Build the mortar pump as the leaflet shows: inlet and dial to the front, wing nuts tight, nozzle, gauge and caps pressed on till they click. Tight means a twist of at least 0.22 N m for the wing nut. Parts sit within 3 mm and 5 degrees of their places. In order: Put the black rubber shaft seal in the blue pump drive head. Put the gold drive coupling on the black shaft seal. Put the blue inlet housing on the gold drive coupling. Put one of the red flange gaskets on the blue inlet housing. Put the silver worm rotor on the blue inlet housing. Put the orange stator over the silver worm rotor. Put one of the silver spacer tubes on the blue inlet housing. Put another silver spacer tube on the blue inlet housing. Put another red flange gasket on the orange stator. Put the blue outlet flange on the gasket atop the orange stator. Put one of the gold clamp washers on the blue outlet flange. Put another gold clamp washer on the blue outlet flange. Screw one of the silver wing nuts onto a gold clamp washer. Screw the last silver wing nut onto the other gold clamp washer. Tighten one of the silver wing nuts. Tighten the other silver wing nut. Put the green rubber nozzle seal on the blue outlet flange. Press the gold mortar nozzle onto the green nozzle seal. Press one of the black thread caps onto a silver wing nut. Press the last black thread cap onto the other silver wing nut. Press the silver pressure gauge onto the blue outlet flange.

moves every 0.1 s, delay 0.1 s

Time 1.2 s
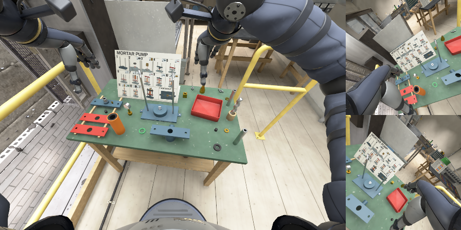C550 R525560344500600500500500600096t515488623i521606624m504606625r487607622l472604602e598545308 L442557331500600500500500400096t515512623i521394624m504394625r487393622l472396602e383560290

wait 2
R499500499500500501500
R497501499499499502500
R495502499499499503500e501498499
R492503498498498504500e502495498
R490503496498498506500e504496497
R489504495497498507500e504496497
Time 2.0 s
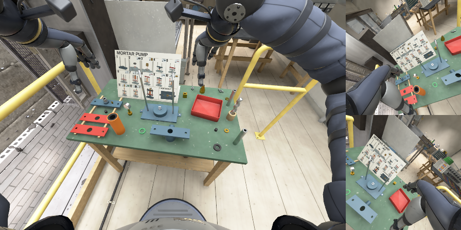C550 R522561344496600498498502600096t515488623i521606624m504606625r487607622l472604602e599544308 L442557331500600500500500400096t515512623i521394624m504394625r487393622l472396602e383560290

R487504494496497508500e504496497
R485504493495498510500e504496497
R483505491494498512500e505496496
R482504490493498513500e507496495
R481503489492499515500e508495494
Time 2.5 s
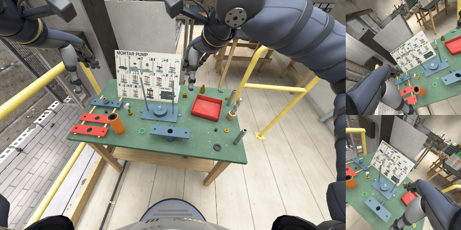C550 R514564340479597489493509599096t515488623i521606624m504606625r487607622l472604602e601542306 L442557331500600500500500400096t515512623i521394624m504394625r487393622l472396602e383560290

R480501487491499516500e507494494
R480499486489500517500e509494493
R479497486487502519500e508494493
R479494486486503521500e509494492
R481490487485504522500e510494491
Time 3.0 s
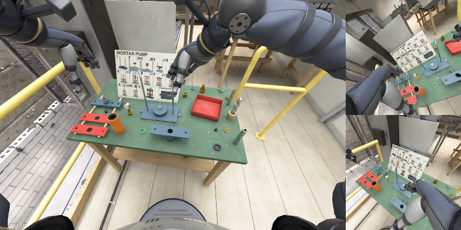C550 R501563332450582472488525596096t515488623i521606624m504606625r487607622l472604602e605538303 L442557331500600500500500400096t515512623i521394624m504394625r487393622l472396602e383560290

R482485489483506523500e510493491
R484481492481508525500e509494491
R487478496480509526500e511496490
R491474502479511527500e511495489
R495471508478513528500e512494488
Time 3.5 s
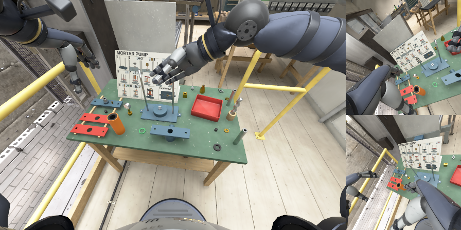C550 R490553327417539460482549585096t515488623i521606624m504606625r487607622l472604602e610535298 L442557331500600500500500400096t515512623i521394624m504394625r487393622l472396602e383560290

R501468515478515529500e511494488
R508467522477517530500e511494487
R516467529476519531500e511496487
R525469536476521532500e511497487
R535473541477523533500
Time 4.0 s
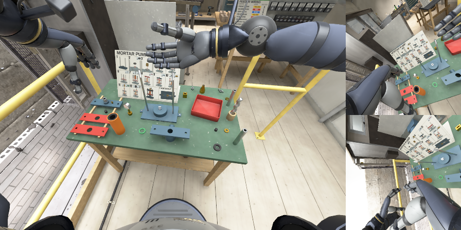C550 R491535335404480480472568568096t515488623i521606624m504606625r487607622l472604602e616532291 L442557331500600500500500400096t515512623i521394624m504394625r487393622l472396602e383560290

R546477544478525533500
R556483546478526533500e510495485
R566489546478528535500e508494486
R573495545476529539500e507495488
R570499541473527543500e502493493
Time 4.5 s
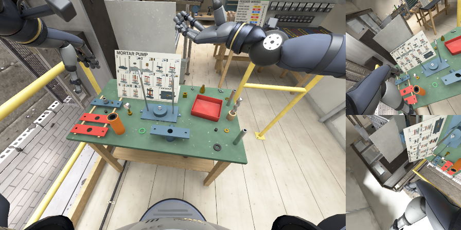C550 R521520364447429546453570554096t515488623i521606624m504606625r487607622l472604602e622530284 L442557331500600500500500400096t515512623i521394624m504394625r487393622l472396602e383560290

R554499533472520546500e497491499
R532497525473513547500e492488505
R514496518474507547500e488487508
R501496512476504547500e487488509
R494498508477504546500e486487509
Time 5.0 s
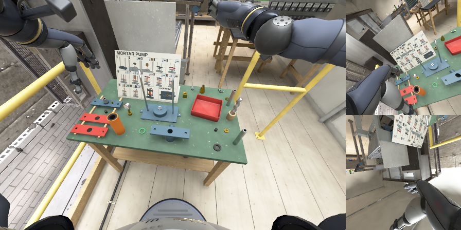C550 R549520383524455586419540544096t515488623i521606624m504606625r487607622l472604602e620526283 L442557331500600500500500400096t515512623i521394624m504394625r487393622l472396602e383560290

R489499504477504545500e486487508
R485500499477504545500e486488507
R481501495477504543500e487489506
R479503492478504540500e488489505
R480506491478505536500e489491505
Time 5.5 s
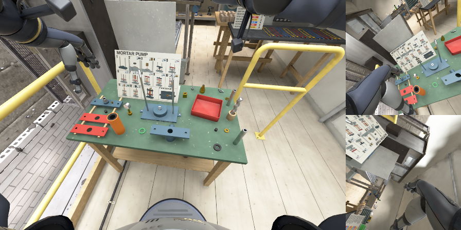C550 R544523384541526587413482546096t515488623i521606624m504606625r487607622l472604602e612519288 L442557331500600500500500400096t515512623i521394624m504394625r487393622l472396602e383560290

R486510491477506531500e492494504
R494517492477506525500e496497502
R502523494478506518500
R511529496478505512500e503504499
R518533497479504509500e506505497
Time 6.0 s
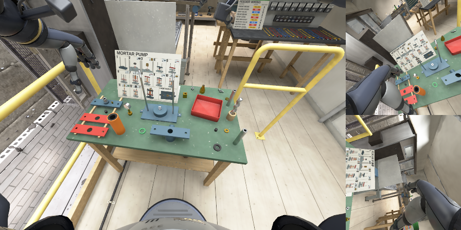C550 R537533379522577561436464568096t515488623i521606624m504606625r487607622l472604602e609517289 L442557331500600500500500400096t515512623i521394624m504394625r487393622l472396602e383560290

R521534497481503506500e508506497
R522533496482502505500e508507497
R521531494483501504500e508508497
R518528494485501504500e508508497
R516524494487501505500e507507497
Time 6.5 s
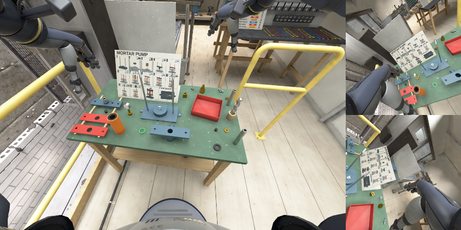C550 R548551375513595528443484581096t515488623i521606624m504606625r487607622l472604602e613520288 L442557331500600500500500400096t515512623i521394624m504394625r487393622l472396602e383560290

R514520494489500505500e506506497
R512517494490500504500e505504497
R509514494491500504500e504504498
R507512495493500504500e504504498
R506509496495500503500e504504498
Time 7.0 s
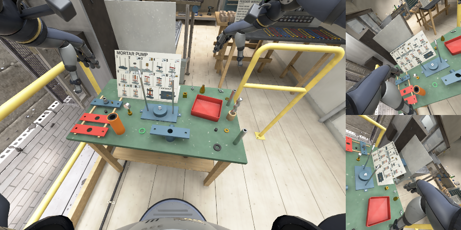C550 R554563371505600507444497583096t515488623i521606624m504606625r487607622l472604602e616523286 L442557331500600500500500400096t515512623i521394624m504394625r487393622l472396602e383560290

R505507497496500503500e503503499
R504505498497500502500
R502502499498500501500
R500501499
hold
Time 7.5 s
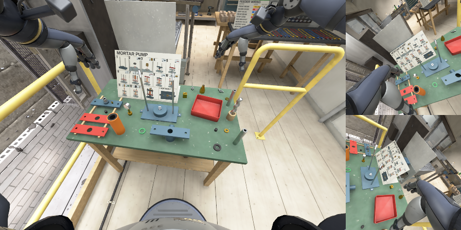C550 R557566369500600500444500583096t515488623i521606624m504606625r487607622l472604602e618525286 L442557331500600500500500400096t515512623i521394624m504394625r487393622l472396602e382560290

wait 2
Ri499500500m500496500
Ri498500500m500476497r500484501l500495502
Ri496500500m501450480r500456492l502471507
Ri495500500m502446456r502439465l506443491
Rm502468457r503454448l507443463
